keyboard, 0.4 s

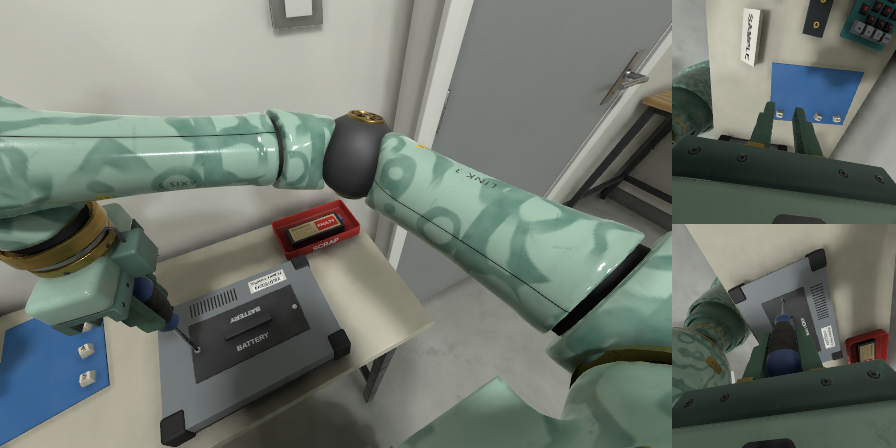R -220 306 150, 5 100 3, -32 -1 95, 29. L -482 334 68, 1 100 1, -45 -1 89, 24. Base. Camera 503, 0 73 68, 100 0 0

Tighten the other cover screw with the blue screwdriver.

R> d1 s1 e18 x29
